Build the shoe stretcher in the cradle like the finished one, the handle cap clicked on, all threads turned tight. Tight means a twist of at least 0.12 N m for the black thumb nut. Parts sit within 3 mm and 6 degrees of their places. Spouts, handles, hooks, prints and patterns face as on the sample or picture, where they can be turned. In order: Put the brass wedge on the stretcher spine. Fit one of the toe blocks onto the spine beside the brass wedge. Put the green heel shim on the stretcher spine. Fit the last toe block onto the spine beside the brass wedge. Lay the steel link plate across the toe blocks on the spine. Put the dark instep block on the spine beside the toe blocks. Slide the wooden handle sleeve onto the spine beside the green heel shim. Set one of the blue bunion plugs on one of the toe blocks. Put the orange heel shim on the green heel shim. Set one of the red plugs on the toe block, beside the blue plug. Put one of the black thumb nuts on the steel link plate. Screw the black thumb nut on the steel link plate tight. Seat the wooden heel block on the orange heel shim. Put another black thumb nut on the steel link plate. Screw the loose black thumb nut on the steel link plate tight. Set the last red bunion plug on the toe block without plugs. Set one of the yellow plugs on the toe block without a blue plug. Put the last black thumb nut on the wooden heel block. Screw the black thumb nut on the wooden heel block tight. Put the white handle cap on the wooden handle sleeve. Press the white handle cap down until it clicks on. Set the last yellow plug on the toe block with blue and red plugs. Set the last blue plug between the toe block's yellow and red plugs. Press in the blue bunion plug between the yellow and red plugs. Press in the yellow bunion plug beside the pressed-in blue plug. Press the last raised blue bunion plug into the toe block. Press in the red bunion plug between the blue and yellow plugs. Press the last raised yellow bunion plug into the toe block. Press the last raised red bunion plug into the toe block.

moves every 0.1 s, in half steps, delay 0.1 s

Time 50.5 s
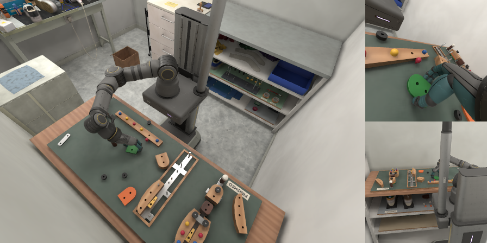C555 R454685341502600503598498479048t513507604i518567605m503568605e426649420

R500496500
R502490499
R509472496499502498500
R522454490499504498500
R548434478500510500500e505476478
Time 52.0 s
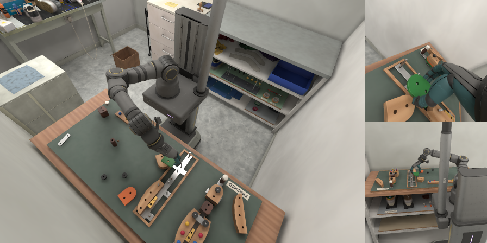C555 R501666320503600502585499447048t513507604i517568605m503568605e437632397

R531506485
R512502492
R503500498498502501500
hold
hold
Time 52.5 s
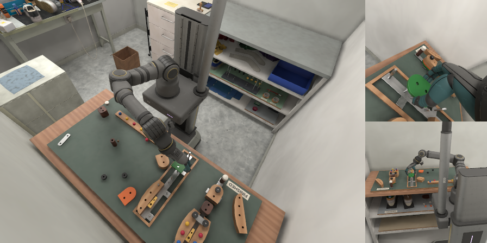C555 R510667316504600502581498441048t513507604i517568605m503568605e441631392

hold
hold
R498500501
R497500502
hold
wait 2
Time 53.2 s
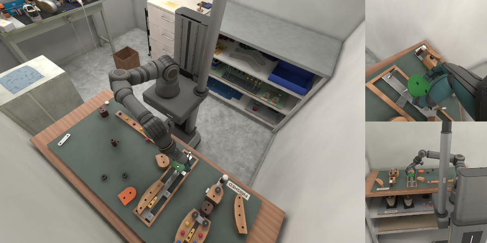C555 R509667316503600501581498441048t513507604i517568605m503568605e441630393

R500500500502500499500
R499504498502500496500
R499506498504500495500t499512499
R497508499
R498508501
R498508501
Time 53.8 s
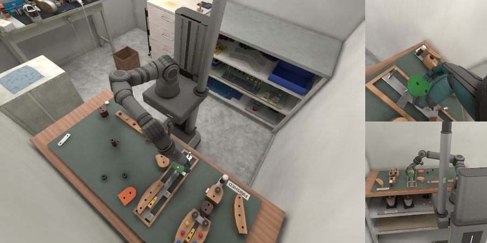C555 R510668316505600503581498441048t512508604i517568605m503569605e441632392

R498510501
R498514501
R498520501
R498522501
R500526500
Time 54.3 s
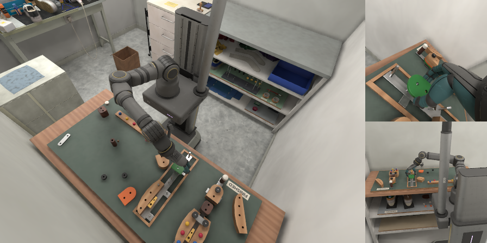C555 R509672316505600504581498441048t511508604i517568605m503569605e441633392

R500528500
R500530500t502511499i500492499
R498530501e497522499
R498528501e497522499
R498526501e499518498
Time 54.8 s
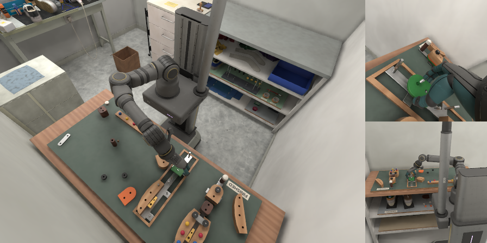C555 R510678316505600503581498441048t512507604i518568605m503569605e440635392

R498522501e498508501
R498518501
R498510501
hold
hold
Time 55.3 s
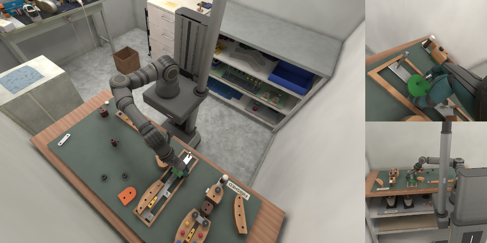C555 R509683316505600504581498441048t512507604i518568605m503568605e440638392

hold
Rt500506500i500496500m500498500
Rt500500501i500499500m500499500
Rt500499500i500501500m500501500
Rt500499500i500502500m500502500
Rt500498500i500502500m500503500
Rt500497500i500503500m500503500
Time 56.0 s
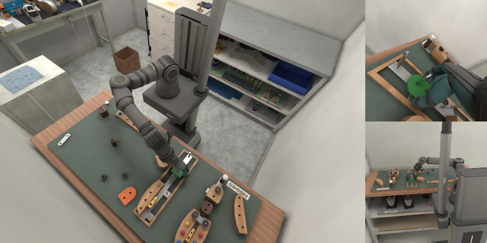C555 R509683316505600504581498441052t512505604i518570605m503570605e440638392

Rt500495500i500507500m500506500
Rt500497500
Rt500499500
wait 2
Rm501501500
R500496500
R500490500
